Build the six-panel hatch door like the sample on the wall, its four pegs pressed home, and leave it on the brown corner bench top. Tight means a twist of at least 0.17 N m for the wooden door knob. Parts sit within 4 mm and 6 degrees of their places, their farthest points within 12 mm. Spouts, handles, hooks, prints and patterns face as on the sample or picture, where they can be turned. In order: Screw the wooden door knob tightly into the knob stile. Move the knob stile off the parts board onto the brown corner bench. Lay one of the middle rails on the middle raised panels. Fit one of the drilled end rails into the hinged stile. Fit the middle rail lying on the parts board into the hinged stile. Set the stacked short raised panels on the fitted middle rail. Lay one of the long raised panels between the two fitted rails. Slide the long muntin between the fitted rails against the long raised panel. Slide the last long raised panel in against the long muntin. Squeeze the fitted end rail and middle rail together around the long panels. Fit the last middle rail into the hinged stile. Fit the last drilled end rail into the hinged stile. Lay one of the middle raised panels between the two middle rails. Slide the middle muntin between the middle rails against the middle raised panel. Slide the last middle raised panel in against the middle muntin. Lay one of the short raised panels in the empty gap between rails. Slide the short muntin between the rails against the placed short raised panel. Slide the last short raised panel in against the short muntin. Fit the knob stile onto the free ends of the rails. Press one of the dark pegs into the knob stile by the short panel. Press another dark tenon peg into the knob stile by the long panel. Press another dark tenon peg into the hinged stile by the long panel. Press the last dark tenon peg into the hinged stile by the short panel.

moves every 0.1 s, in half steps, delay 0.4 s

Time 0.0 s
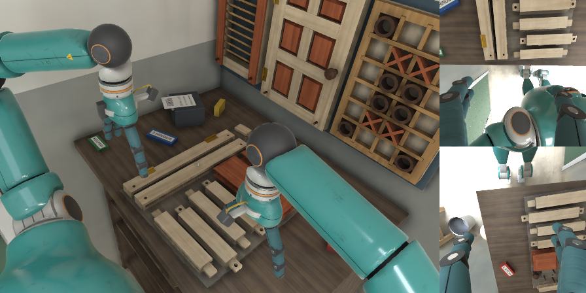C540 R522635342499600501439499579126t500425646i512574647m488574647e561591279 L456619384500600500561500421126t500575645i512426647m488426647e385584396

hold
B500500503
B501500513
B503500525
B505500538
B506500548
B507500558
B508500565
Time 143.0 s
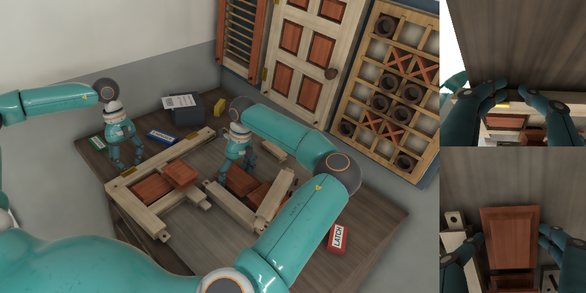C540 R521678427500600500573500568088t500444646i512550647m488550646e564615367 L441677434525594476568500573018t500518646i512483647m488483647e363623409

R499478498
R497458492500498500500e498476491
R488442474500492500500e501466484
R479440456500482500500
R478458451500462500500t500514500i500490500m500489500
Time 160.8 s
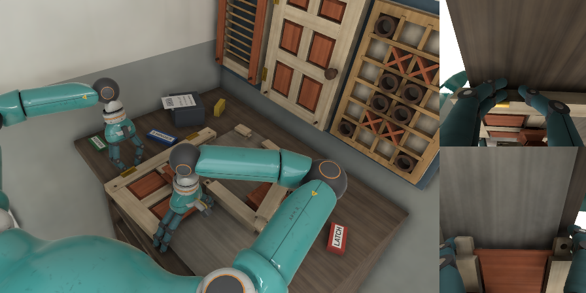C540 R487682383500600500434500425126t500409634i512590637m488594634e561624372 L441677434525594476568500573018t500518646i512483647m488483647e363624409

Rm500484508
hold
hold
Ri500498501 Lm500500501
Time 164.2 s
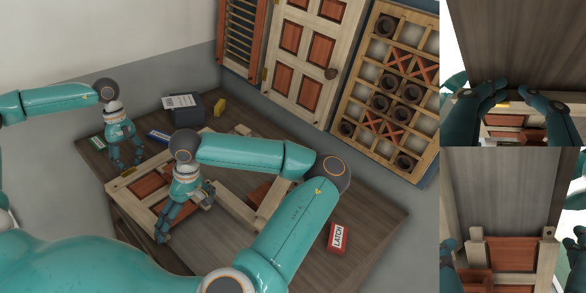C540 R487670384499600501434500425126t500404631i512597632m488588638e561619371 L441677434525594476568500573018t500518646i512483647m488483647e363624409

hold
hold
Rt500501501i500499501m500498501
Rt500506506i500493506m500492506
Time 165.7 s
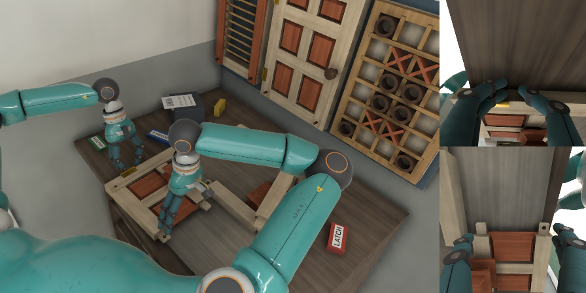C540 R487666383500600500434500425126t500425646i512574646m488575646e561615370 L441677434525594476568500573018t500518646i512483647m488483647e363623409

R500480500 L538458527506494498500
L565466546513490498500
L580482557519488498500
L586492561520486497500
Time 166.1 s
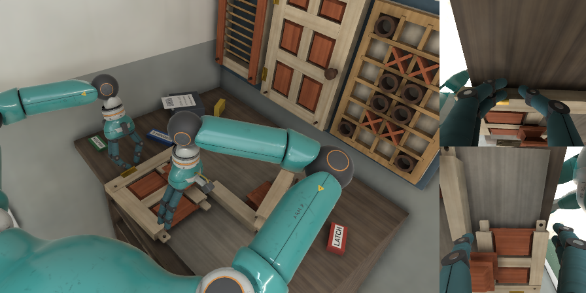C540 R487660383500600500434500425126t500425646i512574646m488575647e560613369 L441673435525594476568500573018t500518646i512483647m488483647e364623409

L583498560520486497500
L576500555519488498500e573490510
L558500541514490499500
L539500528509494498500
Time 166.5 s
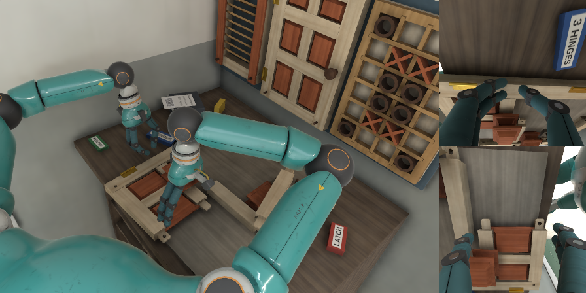C540 R487658383500600500434500425126t500425646i512574646m488575647e560612369 L456667446528595488562492578018t500518646i512483647m488483647e375620413

L518502514504498499500
R500498500
hold
hold
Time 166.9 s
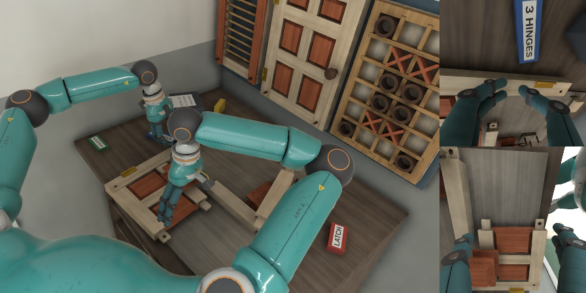C540 R487658383500600500434500425126t500425646i512574646m488575647e560612369 L470667457529596501556482581018t500518646i512483647m488483647e390619416

L500500500
B503505496
B508512489
B512520481
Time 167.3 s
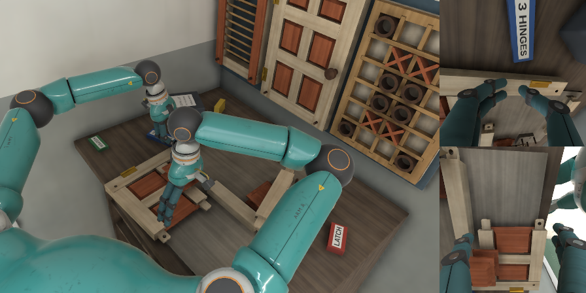C540 R487658383500600500434500425126t500425646i512574646m488575647e560611369 L472667458529596503555481581018t500518646i512483647m488483647e393619416

B516526476
B518529474
B518528474
B516525476
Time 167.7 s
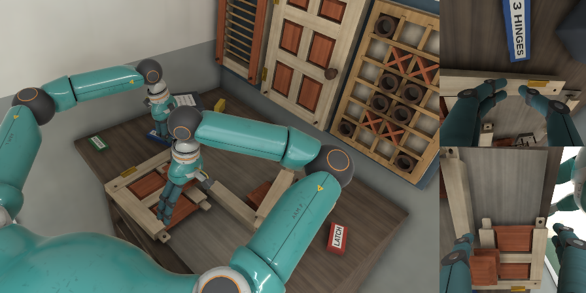C540 R487658385499600501432500426126t500425646i512574646m488575647e559611369 L473667460529596502557481580018t500518646i512483647m488483647e393619419

B513520481
B508513488
hold
R502500496
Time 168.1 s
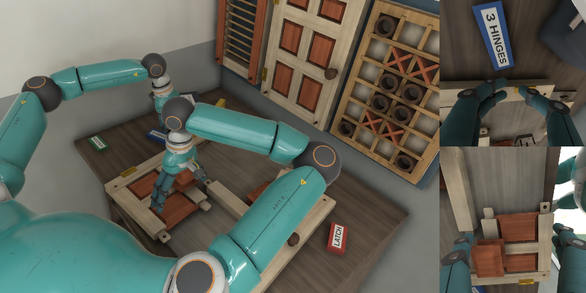C540 R483658393500600500427500432126t500425646i512574646m488575647e554611371 L475667469529596500563481575018t500518646i512483647m488483647e392619433

hold
hold
hold
hold
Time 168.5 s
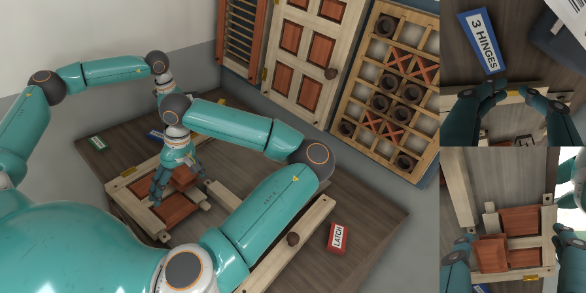C540 R481658396500600500425500434126t500425646i512574646m488575647e552612372 L476667472529596499566481573018t500518646i512483647m488483647e392619440

hold
R503498500t500501500i500499500m500499500
R517490502t500509500i500490500m500490500 L497500500
R535482504500504500500t500512500i500487500m500488500 L494498499500498500500
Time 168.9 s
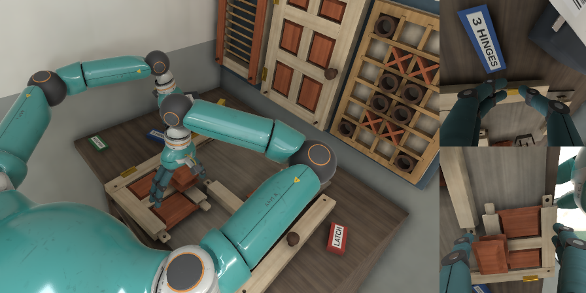C540 R482658396500600500425500434126t500425646i512574646m488575647e552612372 L476667471529596499565481573018t500518646i512483647m488483647e392619440

R554484505500520500500i500488500m500489500
R569490508500540500500t500509499i500489499m500489499 L499500498
R587496512500554500500t500507500i500488500m500489500
R604500515500562500500t500506500i500488500m500489500
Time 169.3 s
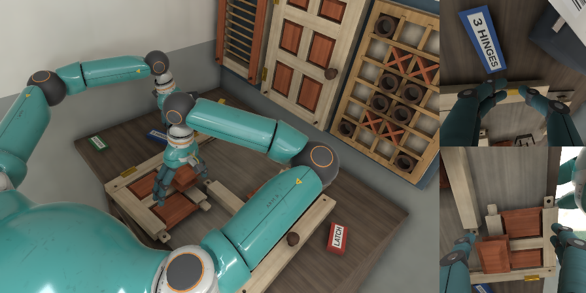C540 R484657396500600500425500434122t500430646i512569647m488569647e553611371 L476667471529596499565481573018t500518646i512483647m488483647e392619440

R616500515500566500500t500506500i500487500m500488500e542500419
R622500516499566498500t500507499i500488500m500488500
R624498515500564497500t500508499i500488500m500488500
R622500516502562499500t500508500i500488500m500488500
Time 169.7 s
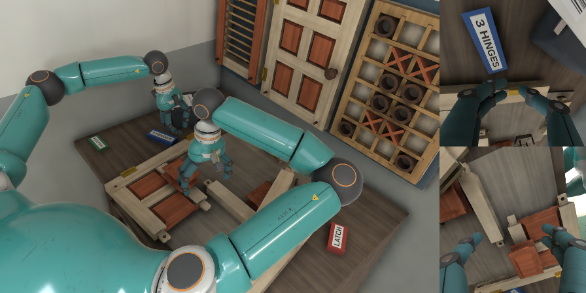C540 R501655398499600500408500462096t500441646i512554646m488555647e561612360 L475667471529596499565481574018t500518646i512483647m488483647e391619440

R614500515500558500500t500509500i500490500m500488500
R602500513499552498500t500509500i500495500m500495500
R576500511500538497500t500509500i500496500m500495500
R548500507502524499500t500511500
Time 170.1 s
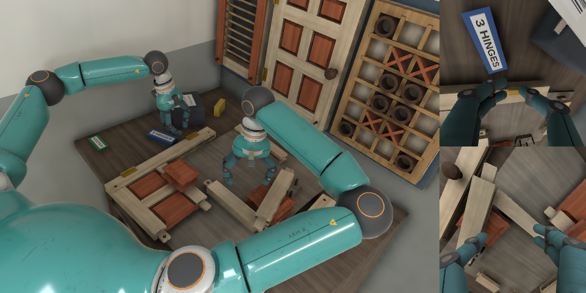C540 R528655402500600500401500511074t500449645i512540646m488542647e569613343 L475667471529596499565481574018t500518646i512483647m488483647e391619440

R522500503500512500500t500503500i500496500m500496500
R506500501t500514498i500488498m500487498
Rt500504500i500499500m500499500
Rt500512498i500494499m500493499
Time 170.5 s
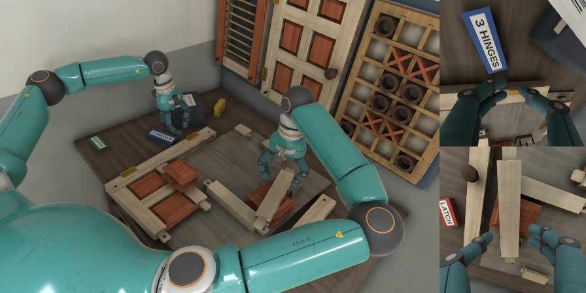C540 R548655404500600500410500544057t500459645i512533647m488533647e572615336 L475667471529596499565481574018t500518646i512483647m488483647e391619440

Rt500498501i500506501m500506501
hold
hold
hold
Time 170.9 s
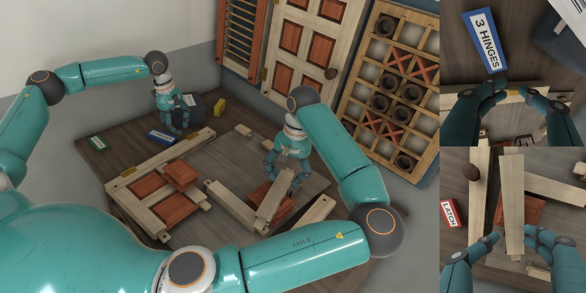C540 R550655405499600500412500547040t500469645i512526646m488526646e572615335 L475667471529596499565481574018t500518646i512483647m488483647e391619440

R500506510500502500500t500498500i500502500m500502500 L500516500500498500500
R502512516 L502532499
R501520512 L503534500500496500500
R500524503 L503524498
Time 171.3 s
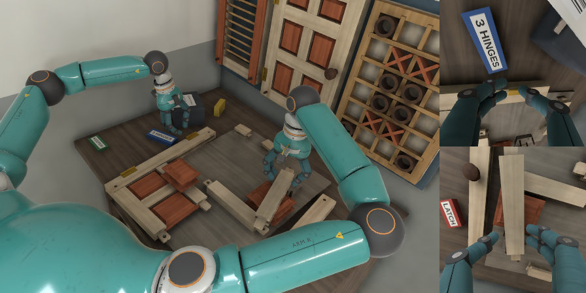C540 R550655405500600500412500547046t500468646i512531647m488531647e572615335 L475667471529596499565481574018t500518646i512483647m488483647e391619440

R500526500 L504516495
R502526499e501498494 L504510495
R500516500e501498494 L503504498
hold
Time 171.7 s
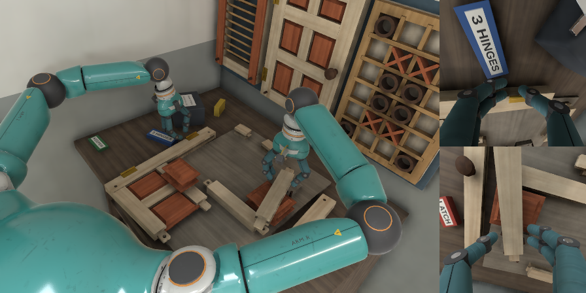C540 R550658407499600500412500548049t500466646i512532647m488532647e572616337 L476673471529596500563481575018t500518646i512483647m488483647e391621441

L502500499
hold
Lm500500499
hold
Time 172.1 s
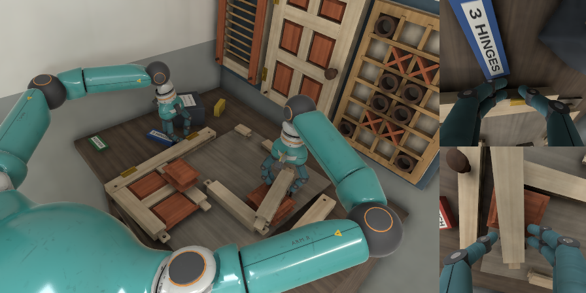C540 R550662407500600500412500548049t500466646i512532647m488532647e572617336 L476675470529596500563481575018t500518646i512483647m488483647e391622441

Rt500505500i500495500m500495500 Lm500499499
Lm500499500
Rt500505500i500495500m500495500
Rt500505500i500495500m500494500
Rt500505500i500495500m500494500
Rt500505500i500495500m500494500
Rt500506499i500496499m500495499
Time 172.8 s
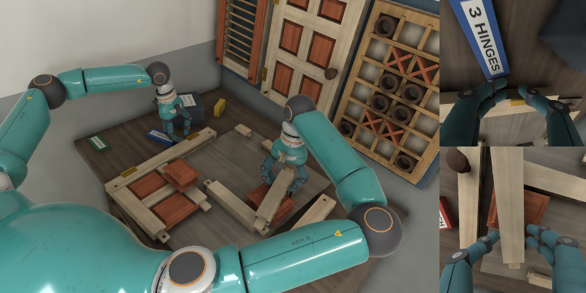C540 R550662407500600500412500548043t500469646i512529647m488529647e572617336 L476675470529596500563481575018t500518646i512483647m488483646e391622441

Rt500519493i500487496m500486495
Rt500531486i500478492m500477491
Rt500534483i500475490m500474489
Ri500473490m500473489
hold
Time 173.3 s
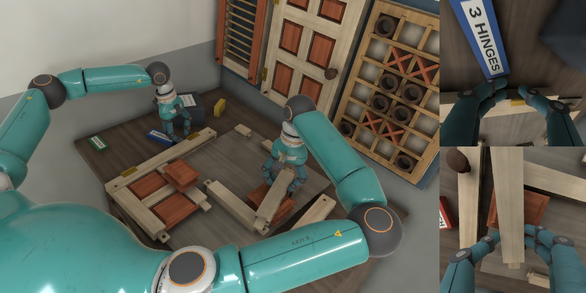C540 R550662407500600500412500548035t500473646i512525647m488525647e572617336 L476675470529596500563481575018t500518646i512483647m488483646e391622441

R497496502t500532485
R490486507
R474480519500486500500
R452484536500462500500
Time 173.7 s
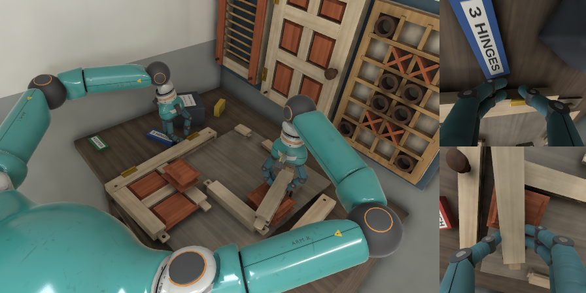C540 R550662407500600500412500548032t500475645i512525646m488525647e572617336 L476675470529596500563481575018t500518646i512483647m488483646e391622441

R433492548500444500500
R424496555500436500500
R420498557500434500500e465498576
R417500560500434500500e456496581
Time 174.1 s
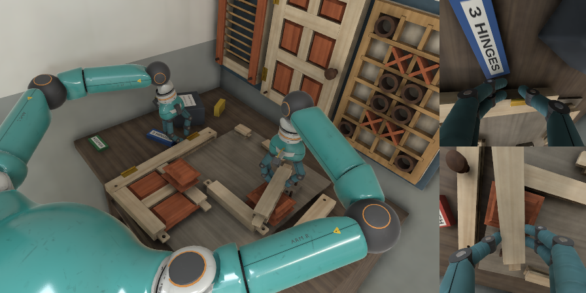C540 R548660409499600500410500544032t500475645i512525646m488525647e571616339 L476675470529596500563481575018t500518646i512483647m488483646e391622441

R416500561500434500500
R417500560500434500500
R427504552500432500500
R441516542501432502500
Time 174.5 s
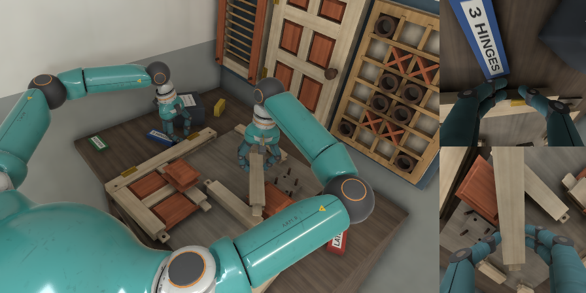C540 R531659420500600500400500499032t500475645i512525646m488525647e565617356 L476675470529596500563481575018t500518646i512483647m488483646e391622441

R449534536501446502500e468516537
R452552536500470500500e465518536
R462560529500488500500
R479556516
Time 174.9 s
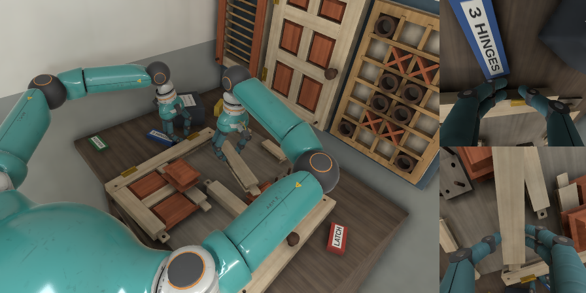C540 R513659433500600499413500450032t500475645i512525646m488525647e554618373 L476675470529596500563481575018t500518646i512483647m488483646e391622441

R494540505
R500518500
R500506500
hold
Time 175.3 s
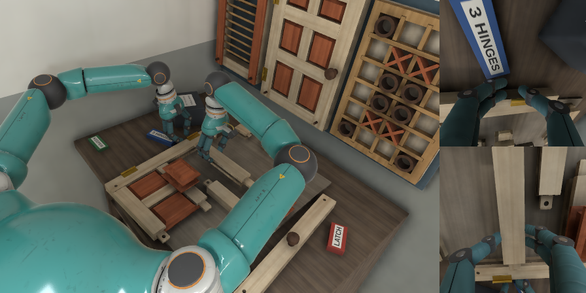C540 R503670441500600499430499429032t500475645i512525646m488525647e546623381 L476675470529596500563481575018t500518646i512483647m488483646e391622441

hold
hold
hold
hold
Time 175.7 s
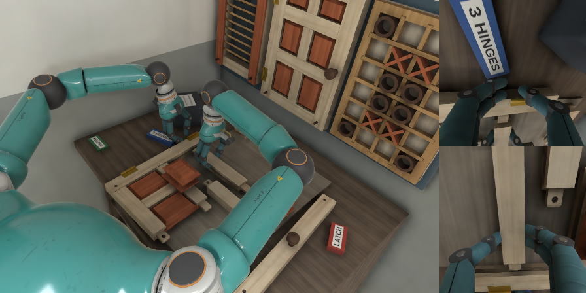C540 R502675441500600500430500429032t500475645i512525646m488525647e546626381 L476675470529596500563481575018t500518646i512483647m488483646e391622441

R503500500502498499500
R503502500
R503502500500498500500
hold
R500500500
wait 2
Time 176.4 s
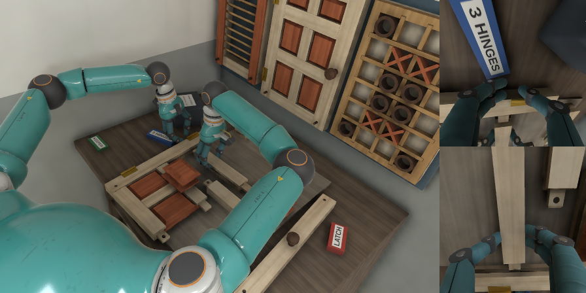C540 R503676441500600501431500428032t500475645i512525646m488525647e547626381 L476675470529596500563481575018t500518646i512483647m488483646e391622441

R500502500
hold
hold
hold
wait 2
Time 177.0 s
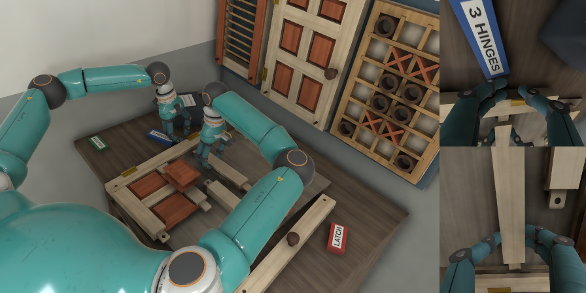C540 R503676441500600500431500428032t500475645i512525646m488525647e547626381 L476675470529596500563481575018t500518646i512483647m488483646e391622441

hold
R500502500
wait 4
Rt500531486i500472489m500472489
hold
hold
R498502501
R495502504
R493502508
R493502508
R495502506
R495502504
R495502504
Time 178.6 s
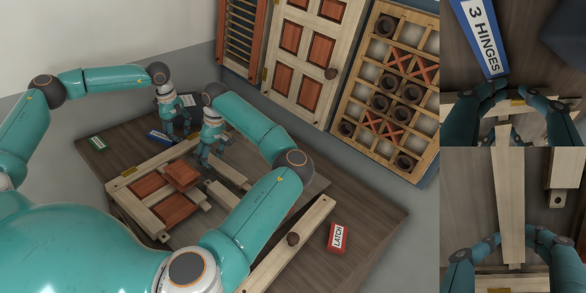C540 R502676442500600500431500428032t500475645i512524646m488524647e546626382 L476675470529596500563481575018t500518646i512483647m488483646e391622441

R495502506
R495502506
R495502506
R495502506
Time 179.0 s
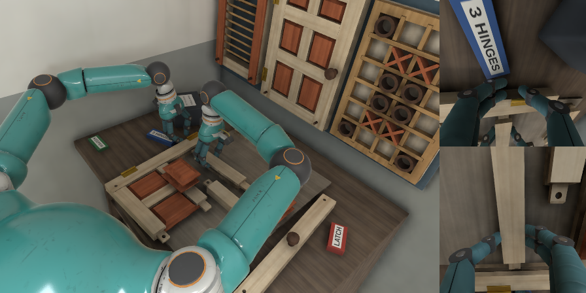C540 R501676443500600500431500428032t500475645i512524646m488524647e545626383 L476675470529596500563481575018t500518646i512483647m488483646e391622441

R495502506
R492502506
R489502508 Lm500500501
R490502510
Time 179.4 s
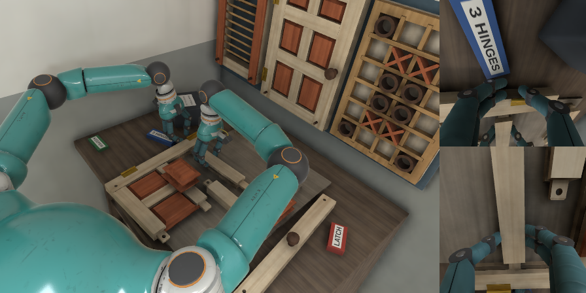C540 R500676444500600500431500428032t500475645i512524646m488524647e544626383 L476675470529596500563481575018t500518646i512483647m488483646e391622441

R488502511
R488502511
R487502512
hold
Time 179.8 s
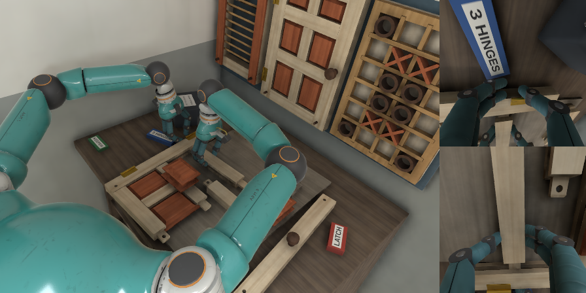C540 R500676445500600500431500428032t500475645i512524646m488524647e543626384 L476675471529596500563481575018t500518646i512483647m488483646e391622441

hold
hold
R492502506
hold
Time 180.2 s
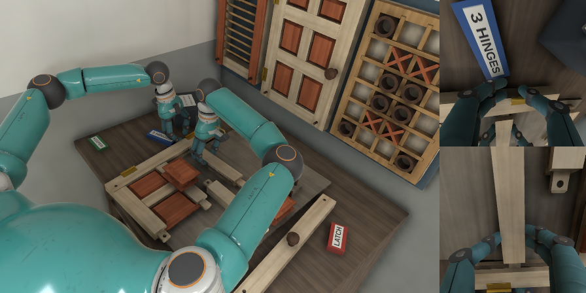C540 R498676446500600499431500428032t500475645i512524646m488524647e541626385 L475675471529596500563481575018t500518646i512483647m488483647e391622441

hold
Rt500517495i500485496m500485496
Rt500499500i500499500m500499500
Rt500499500i500501500m500501500
Rt500498500i500503500m500503500
Rt500498500i500504500m500504500
Rt500496500i500505500m500506500 Lm500499500
Rt500495500m500504500
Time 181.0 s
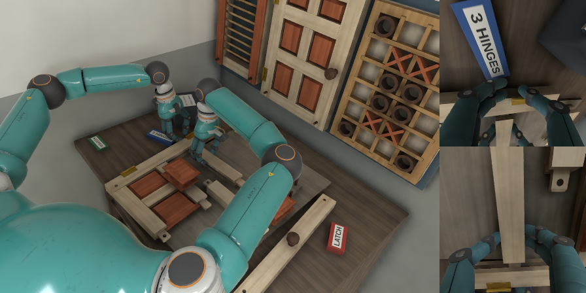C540 R498676446500600500431500428035t500473645i512525647m488525647e541626386 L476675471529596500563481575018t500518646i512483647m488484647e391622441

Rt500497500
hold
hold
R503490498 Lm500499500
